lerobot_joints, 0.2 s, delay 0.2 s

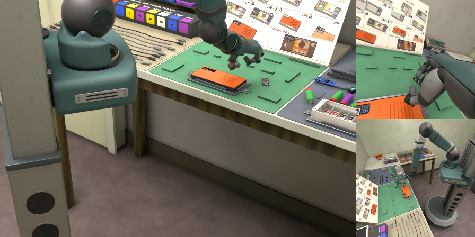R joints -22 46 124 -40 29, 543 231 54, 15 37 -92, 99 -1 15, 16, tips 17 24 106, 17 66 107, 6 44 74. Torso joints 694. Base. Camera -100 -1131 767, 26 82 -51, 95 -30 0
{"j1.pos": -22.4, "j2.pos": 46.0, "j3.pos": 123.8, "j4.pos": -40.1, "j5.pos": 28.6, "grip.pos": 16, "thumb_x.pos": 17.0, "thumb_y.pos": 24.2, "thumb_z.pos": 106.2, "index_x.pos": 17.5, "index_y.pos": 66.0, "index_z.pos": 107.0, "middle_x.pos": 6.3, "middle_y.pos": 43.7, "middle_z.pos": 73.6, "t1.pos": 694.2, "forward.pos": 0.0, "left.pos": 0.0, "turn_left.pos": 0.0}

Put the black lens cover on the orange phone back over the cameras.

{"j1.pos": -18.8, "j2.pos": 47.5, "j3.pos": 123.0, "j4.pos": -41.4, "j5.pos": 41.5, "grip.pos": 4, "thumb_x.pos": 17.5, "thumb_y.pos": 30.9, "thumb_z.pos": 104.5, "index_x.pos": 18.4, "index_y.pos": 59.6, "index_z.pos": 104.9, "middle_x.pos": 6.3, "middle_y.pos": 43.4, "middle_z.pos": 72.3, "t1.pos": 694.1, "forward.pos": 0.0, "left.pos": 0.0, "turn_left.pos": 0.0}
